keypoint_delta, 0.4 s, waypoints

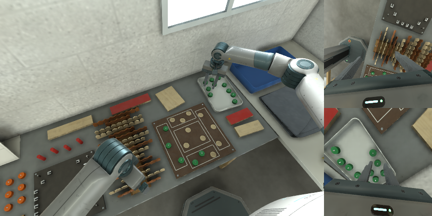R 272 832 684, 0 100 -1, -90 0 43, 42. L -127 662 118, 0 100 0, -76 0 65, 128. Base. Camera 880, -2 85 53, 100 3 0

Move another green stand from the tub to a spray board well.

R500504501502500502502500502 L500500500 B500500500
